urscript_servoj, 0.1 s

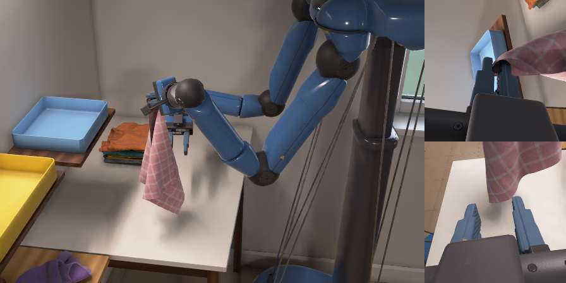R joints 6 10 89 62 -98 -83, 506 -65 191, 3 88 -48, 100 -4 0, 41. L joints 7 24 123 56 -100 -120, 567 94 465, 48 -76 -44, -23 37 -90, 9. Torso joints 747. Base. Camera 450 1624 1232, -3 -86 -51, -100 3 0
servoj([0.1090, 0.1806, 1.5599, 1.0891, -1.7120, -1.4498]) # right
rq_move(145) # right
servoj([0.1265, 0.4213, 2.1548, 0.9728, -1.7411, -2.0896]) # left
rq_move(231) # left
set_torso([0.747])
set_base([0.000, 0.000, 0.0000])

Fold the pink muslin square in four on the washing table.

servoj([0.1060, 0.1699, 1.5737, 1.0877, -1.6993, -1.4396]) # right
rq_move(241) # left
set_base([0.000, 0.000, 0.0003])
